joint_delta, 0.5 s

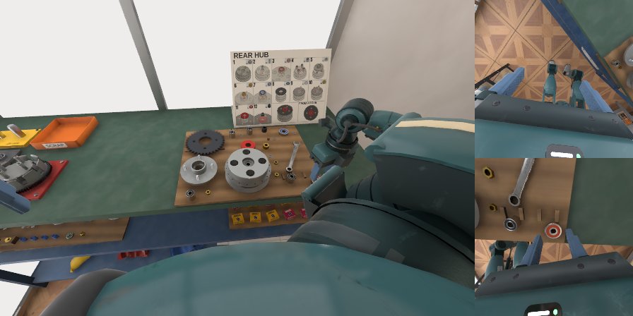R joints 106 124 -115 132 -104 88 -153, 200 -462 56, 0 0 -100, -28 -96 0, 47. L joints 106 48 -82 116 -71 103 -109, 378 177 261, 0 0 -100, 0 -100 0, 110. Torso joints 407. Base. Head -38 47. Camera 93 -49 485, 54 -42 -73, -61 -79 0

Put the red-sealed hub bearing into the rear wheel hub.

R509498477497486491503500 L501499501499501501500500 T499 B500500500 E501500
